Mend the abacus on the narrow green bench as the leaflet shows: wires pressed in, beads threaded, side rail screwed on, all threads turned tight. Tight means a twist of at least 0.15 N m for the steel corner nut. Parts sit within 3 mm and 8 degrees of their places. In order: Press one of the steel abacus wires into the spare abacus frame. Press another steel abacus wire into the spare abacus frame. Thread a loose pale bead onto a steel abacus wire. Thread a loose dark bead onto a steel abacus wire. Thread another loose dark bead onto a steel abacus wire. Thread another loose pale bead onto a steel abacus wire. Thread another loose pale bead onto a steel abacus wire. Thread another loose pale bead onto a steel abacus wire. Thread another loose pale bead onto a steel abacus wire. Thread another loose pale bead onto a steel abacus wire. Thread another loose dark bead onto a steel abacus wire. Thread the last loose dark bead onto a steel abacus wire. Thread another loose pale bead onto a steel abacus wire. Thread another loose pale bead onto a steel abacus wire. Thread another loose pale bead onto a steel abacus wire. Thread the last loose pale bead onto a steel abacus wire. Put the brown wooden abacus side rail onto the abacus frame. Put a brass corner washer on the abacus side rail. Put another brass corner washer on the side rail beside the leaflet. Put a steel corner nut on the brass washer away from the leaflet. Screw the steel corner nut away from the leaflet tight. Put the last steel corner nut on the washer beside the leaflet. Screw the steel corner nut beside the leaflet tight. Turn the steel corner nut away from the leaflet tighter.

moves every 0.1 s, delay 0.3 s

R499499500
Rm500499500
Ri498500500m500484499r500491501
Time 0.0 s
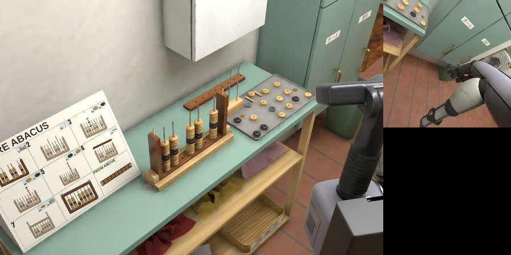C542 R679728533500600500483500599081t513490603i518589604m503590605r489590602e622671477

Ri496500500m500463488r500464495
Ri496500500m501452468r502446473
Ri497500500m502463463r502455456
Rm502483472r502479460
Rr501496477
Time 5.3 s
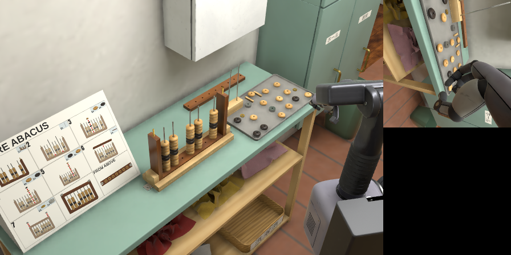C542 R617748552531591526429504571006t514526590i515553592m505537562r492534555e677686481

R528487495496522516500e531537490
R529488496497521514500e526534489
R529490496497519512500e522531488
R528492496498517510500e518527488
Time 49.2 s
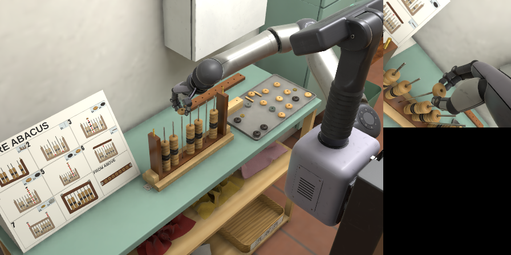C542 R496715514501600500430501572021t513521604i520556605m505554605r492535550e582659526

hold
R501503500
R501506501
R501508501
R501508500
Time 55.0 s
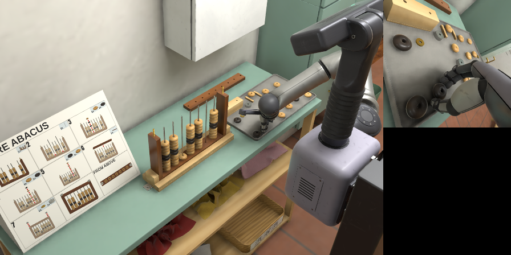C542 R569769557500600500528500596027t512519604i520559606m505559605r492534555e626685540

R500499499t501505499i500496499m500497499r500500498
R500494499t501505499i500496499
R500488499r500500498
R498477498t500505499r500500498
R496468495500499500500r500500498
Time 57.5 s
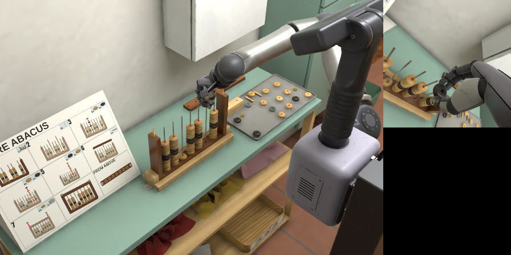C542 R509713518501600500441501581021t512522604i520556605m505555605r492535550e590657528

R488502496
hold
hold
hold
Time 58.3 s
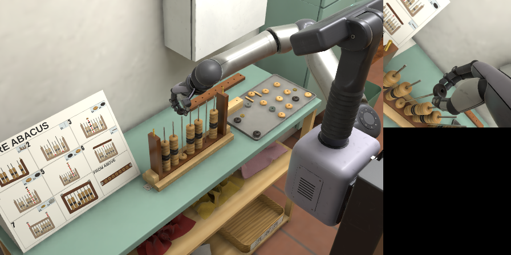C542 R496716514500600500431500572021t512522604i520556605m505555605r492535550e582660526

R501508499
R500508499
R500509499
R500510499
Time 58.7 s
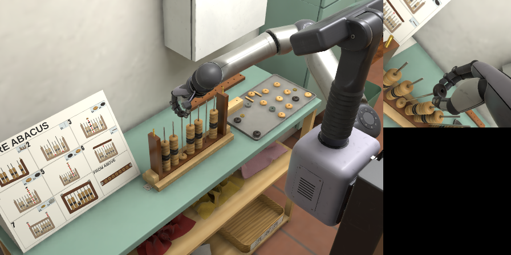C542 R496719514500600500431500572021t512522604i520556605m505555605r492535550e581660526

R500510499e498507503
R500510499t501504500i500497500
R500508499t500501500i500499500m500499500
Rt500499500i500501500m500501500
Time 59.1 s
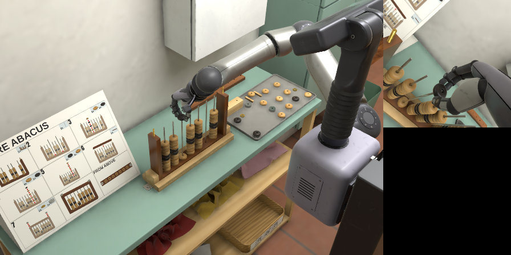C542 R496722514500600500431500572021t512522604i520556605m505555605r492535550e581662527

R500497499t500498500i500502500m500502500
R500489499t500497500i500504500m500504500
R501479500t500496500i500505500m500505500
R504473502500499500500t500497500r500499502
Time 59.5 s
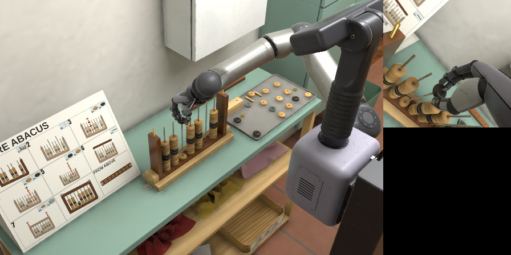C542 R496724514500600500431500572024t512520604i520557606m505556605r492535550e580663527

R509474508500498500500m500503500r500499504
R516480515500496500500r500499504
R526487525500493500500r500500503e537504517
R535491533500491500500r500500502e548510521
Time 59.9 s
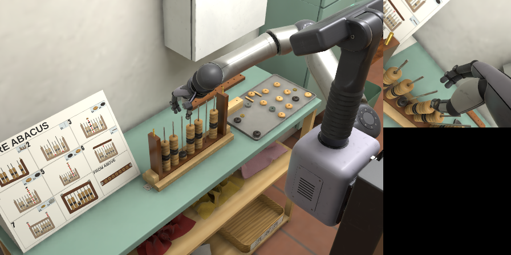C542 R497716515500600500430500571032t512517604i520562606m505561605r492534552e584660527

R542493540500489500500e557515521
R545494543500488500500e561517517
R546494544500488500500e561520513
R546495544500488500500e559522508
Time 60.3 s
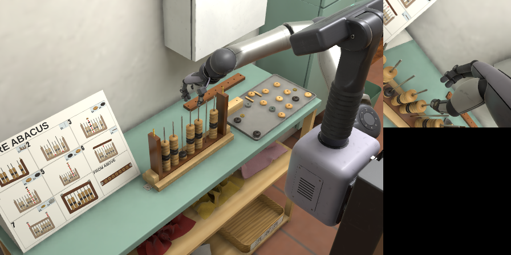C542 R508712526500600500423500564033t512516604i520562606m505562605r492534555e599662533

R545499543500488499500e554525504
R543505542500488499500
R538516538500488499500
R532527534500489500500
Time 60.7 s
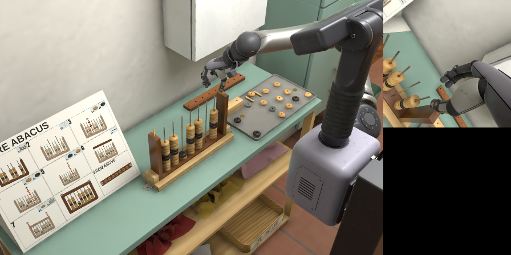C542 R525711542499600500414500552033t512516604i520562606m505562605r492534555e621670537

R525541527501489500500
R519551522501488500500
R514558518501488499500
R511561516500488500500
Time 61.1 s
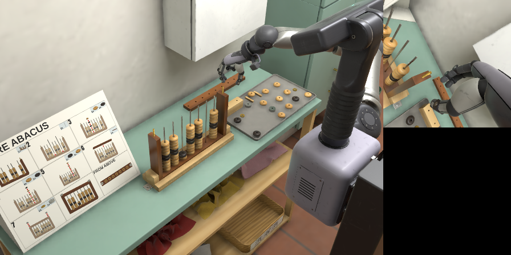C542 R538720555500600500408500539033t512516604i520562606m505562605r492534555e633679536

R510562515500488500500
R510560514500488500500
R510554513500489500500e495518504
R508546511500491500500e493516504
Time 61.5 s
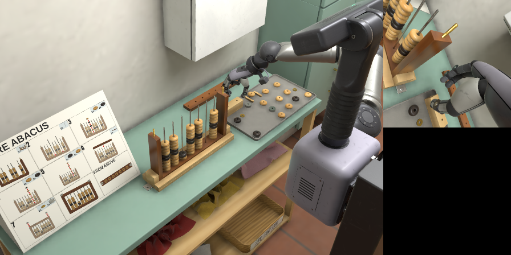C542 R542741562500600500403500524033t512516604i520562606m505562605r492534555e636686537

R506534508501493500500e495514503
R503522504501495500500e495508502
R501510501
R501503500
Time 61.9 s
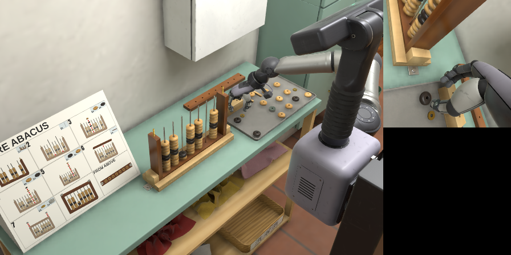C542 R545759566500600500401500513033t512516604i520562606m505562605r492534555e634692538

hold
R500499499
hold
R499500499
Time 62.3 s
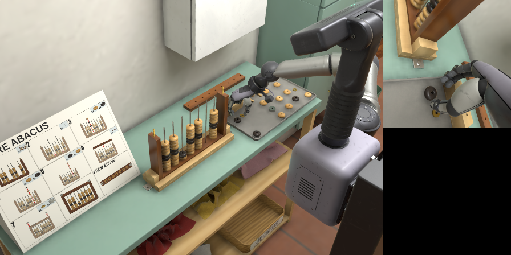C542 R546762567500600500401500510033t512516604i520562606m505562605r492534555e633693538

R499503499
R499507499
R499513499
R498517498
R499516499
R500512499
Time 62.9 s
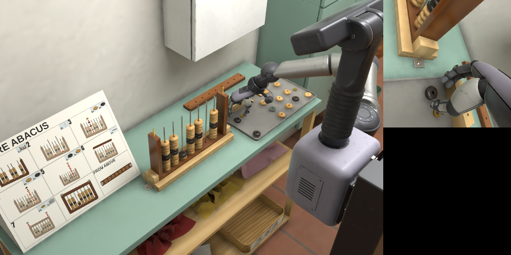C542 R546763567500600500401500510033t512516604i520562606m505562605r492534555e632693539

R500506499
hold
hold
Rt500504500i500495500m500496500
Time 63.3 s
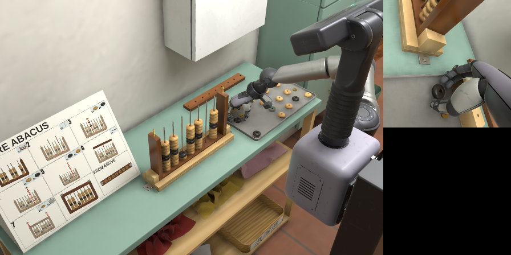C542 R546769567500600500401500510033t512516604i520562606m505562605r492534555e631694539

Rt500505500i500494500m500495500
Rt500505500
R500500499t500501500i500498500m500499500
Rt501505499i500496499m500498499r500500499
Rr500500497
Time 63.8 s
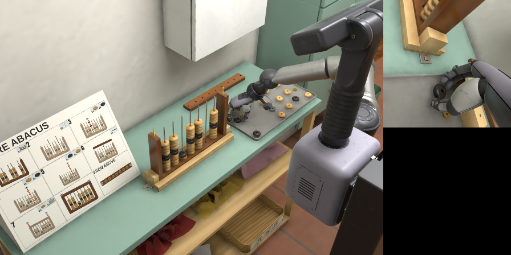C542 R545769566500600500401500510026t512520604i520558606m505558605r492534555e631694539

R500499499t501506499
R500495499m500498500
R500489499r500500498
R499479499i499496499
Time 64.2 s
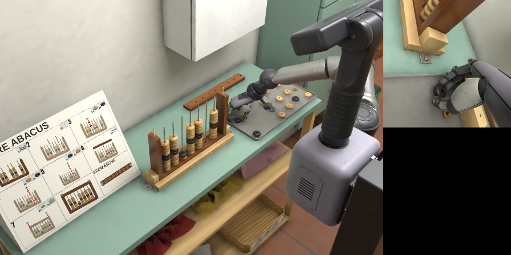C542 R546769566500600500401500510022t513522604i520556605m505557604r492534553e631694539

R497469499t500504499r500501498
R494461498500503500500t500503499i499497499
R491455497500506500500
R486449495500509500500e500487499
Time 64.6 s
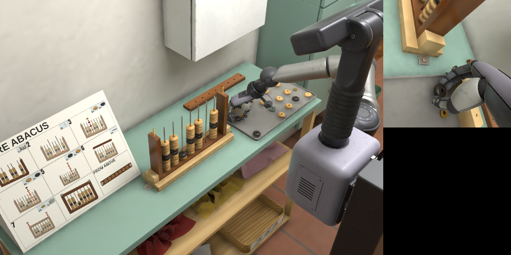C542 R545765566500600500401500510022t513522604i520556605m505556605r492534551e632692539

R482444494500510500500m500499500
R480441493500512500500
R479440492500512500500
R478441491500512500500
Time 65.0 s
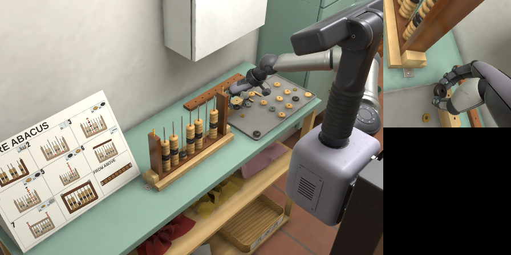C542 R542748566500600500402500518022t512521604i520556605m505556605r492535550e633687538

R477443489500512500500
R475450483500511500500e479478500
R472458477500511500500
R469470468501511500500
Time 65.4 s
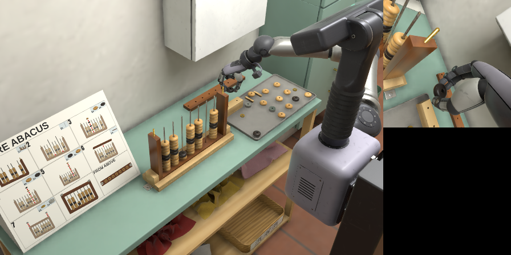C542 R534727563500600500405500532022t512521604i520556605m505556605r492535550e628679538

R467480461501511500500
R466491454500511500500
R465498450500511500500e461480494
R464503448500512500500t500505499m500498499e457482492
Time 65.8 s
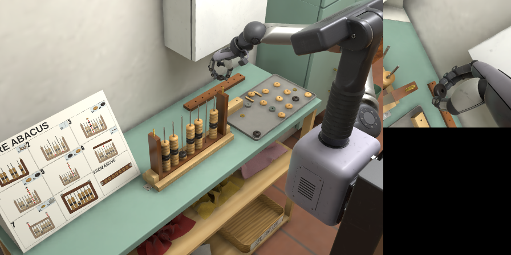C542 R524714555500600500411500545022t512521604i520556605m505556605r492535550e619670537

R464505447500512500500e453482488
R465505447500512501500e450483484
R466505448500512501500e450485481
R470504454500511501500e454489480
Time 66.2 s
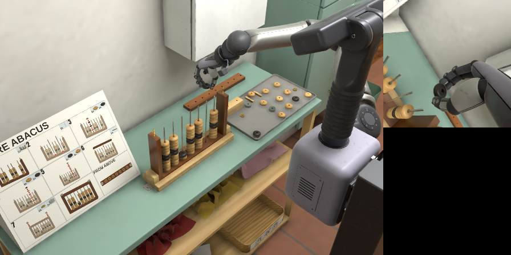C542 R512713538501600500418500557022t512521604i520556605m505556605r492535550e603663535

R474504461500509500500e460492480
R481502472500506500500e471495484
R488501481500504500500e481497489
R495500490
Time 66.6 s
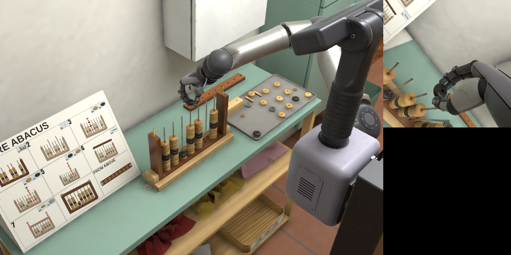C542 R500715520500600500427500568022t512521604i520556605m505556605r492535550e587659528

R498500496t501504500i500498500m500499500
hold
hold
Rt500504499
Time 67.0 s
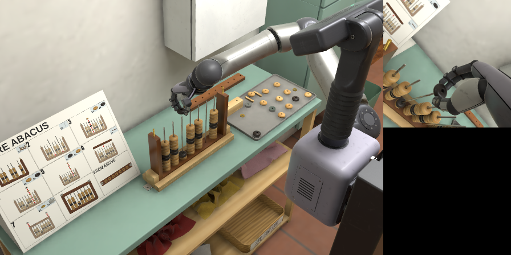C542 R496715514500600500431500572022t512521604i520556605m505556605r492535550e582658525

hold
R501502499
R502505499
R502507499
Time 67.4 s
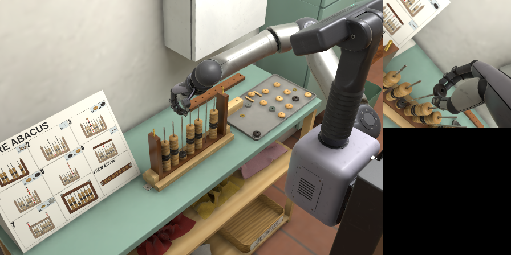C542 R495716514500600500430500572022t512522604i520556606m505556605r492535550e582658525

R501507499
R500508499
R500508499
R500509499
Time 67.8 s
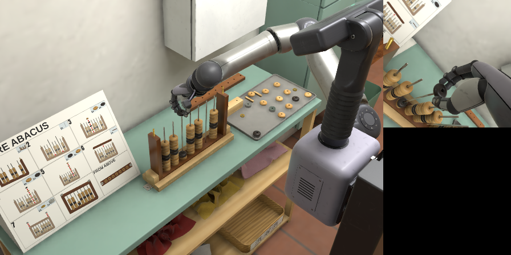C542 R496717514500600500430500572022t512522604i520556606m505556605r492535550e582658525

R500510499
R500511499
R500510499t500503500i500498500r500500501
R500507499t500501500i500499500m500499500r500500501
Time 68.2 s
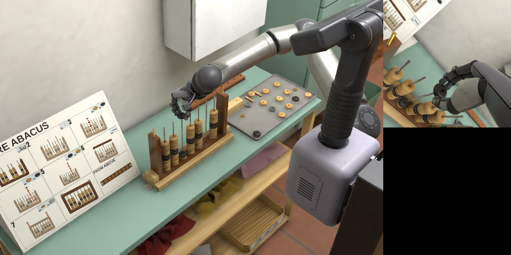C542 R496721514500600500430500572022t512522604i520556606m505556605r492535550e581659526

R500504499t500499500i500501500m500501500r500500499
R500497499t500498500i500502500m500502500r500500499
R500490499t500497500i500504500m500504500
R501480500t500496500i500505500m500505500e505496500
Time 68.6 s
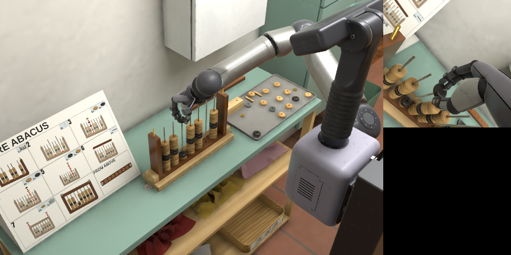C542 R496724514500600500430500572023t512521605i520556606m505556605r492535551e580660526

R503474502t500496500i500506500m500505500r500499503
R508476507i500504500r500499504
R514482512m500502500r500499504
R523489521500499500500r500500503
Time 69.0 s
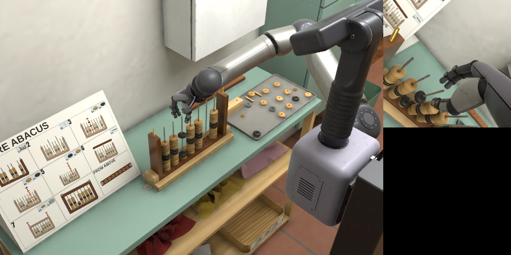C542 R496720514500600500430500572030t512518605i520561606m505561605r492535550e582659526

R531495529500498500500t501499500e538504517
R538498536500498500500e547509520
R542499541500498500500e552513518
R544499543500497500500e555515515
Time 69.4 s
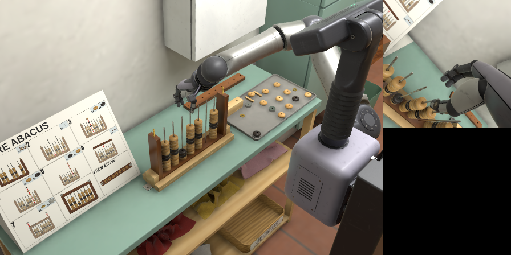C542 R502714520500600500430500571035t512516605i520564606m505563605r492534554e591658529

R545500543500497499500e555517511
R545502543500497499500e553520508
R544504542e551523505
R543509542500498500500e548526502
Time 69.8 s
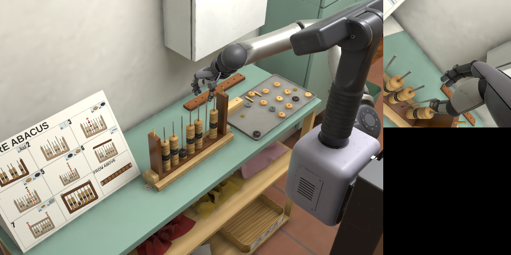C542 R517714535499600500428500569036t513515604i520564606m505563605r492534555e611663535

R542515541500498500500e544528500
R540523540500497499500e539529498
R538529539
R535535537501498499500
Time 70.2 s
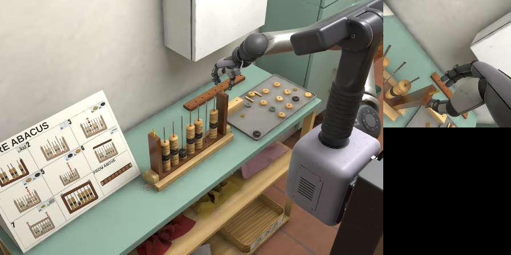C542 R533716550500600500426500567036t513515604i520564606m505563605r492534555e628672536

R532539535501498500500
R531541533500497500500
R531542533500497500500
R531542533
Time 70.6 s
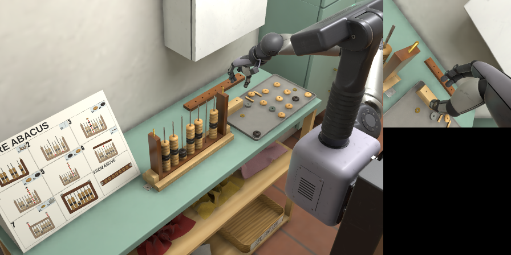C542 R547727564500600500424500565036t513515604i520564606m505563605r492534555e639682534

R531542533501498500500
R531541533501498500500
R531540533500497500500
R527536529
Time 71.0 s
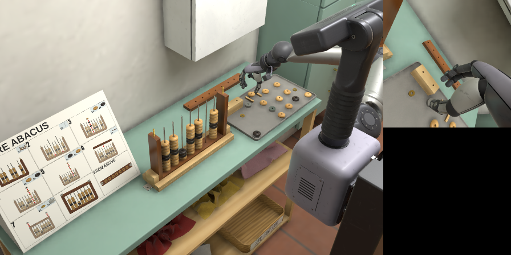C542 R558742576500600500422500562036t513515604i520564606m505563605r492534555e645688532

R523530524
R516521517501499500500
R511513511
R505506506
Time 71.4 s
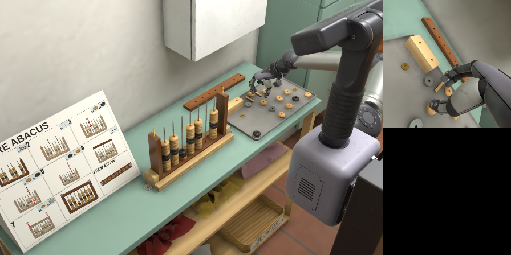C542 R569756587500600499420500560036t513515604i520564606m505563605r492534555e645691533

hold
hold
hold
R499503498
